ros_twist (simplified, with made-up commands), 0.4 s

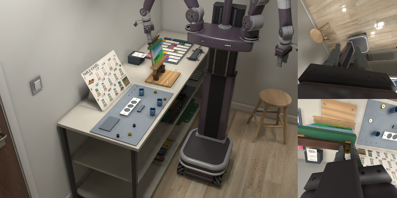R 42 -521 1144, 0 17 -99, 94 34 6, 19. L 191 409 1224, -25 9 -96, 84 -47 -27, 40. Base. Camera 2085 365 2112, -76 -33 -56, -40 92 0

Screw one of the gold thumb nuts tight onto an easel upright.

right_twist: {linear: {x: 0.002, y: -0.001, z: 0.000}, angular: {x: 0.00, y: 0.00, z: 0.00}}
right_gripper: {position: 0.031}
left_twist: {linear: {x: 0.000, y: 0.000, z: 0.000}, angular: {x: 0.00, y: 0.00, z: 0.00}}
left_gripper: {position: 0.040}
cmd_vel: {linear: {x: 0.000, y: 0.000}, angular: {z: 0.000}}
